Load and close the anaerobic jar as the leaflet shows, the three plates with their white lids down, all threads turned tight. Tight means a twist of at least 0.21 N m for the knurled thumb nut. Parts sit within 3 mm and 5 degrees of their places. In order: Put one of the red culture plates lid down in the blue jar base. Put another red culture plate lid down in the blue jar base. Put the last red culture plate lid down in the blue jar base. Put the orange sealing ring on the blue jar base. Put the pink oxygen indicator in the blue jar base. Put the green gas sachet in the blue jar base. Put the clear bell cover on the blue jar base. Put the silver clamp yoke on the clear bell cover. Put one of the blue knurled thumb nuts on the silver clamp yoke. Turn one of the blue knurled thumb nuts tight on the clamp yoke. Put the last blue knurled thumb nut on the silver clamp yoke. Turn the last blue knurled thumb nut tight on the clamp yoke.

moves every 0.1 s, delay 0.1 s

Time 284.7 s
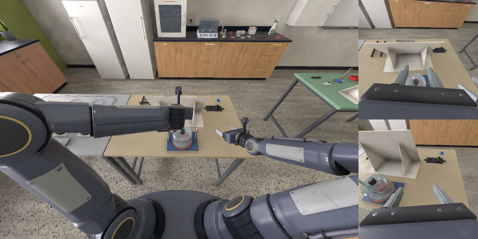C548 R564637353480557580597500524080e593542260 L504603359514560579598500482050e433535278 E501548

hold
hold
B504504495
B510511487
B518520478
B526528470
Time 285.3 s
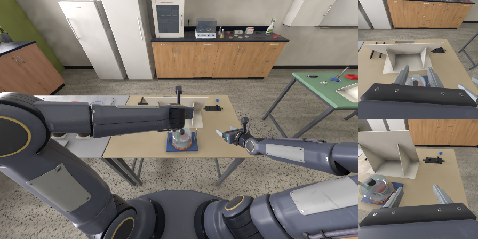C548 R564637353480557580597500524080e593542260 L503602359514560579598500482050e433535277 E501548

B532535462
B538541454
B542544450
B546548445
B548549443
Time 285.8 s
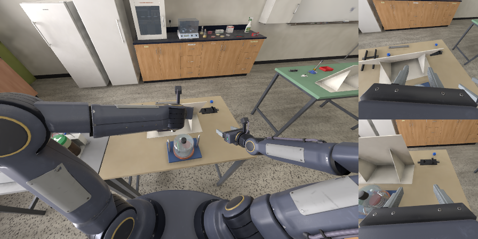C548 R564637353480557580597500524080e595542260 L504602359514560579598500482050e434535275 E501548

B550551442
B548549444
B545547446
B542544450
B537539456
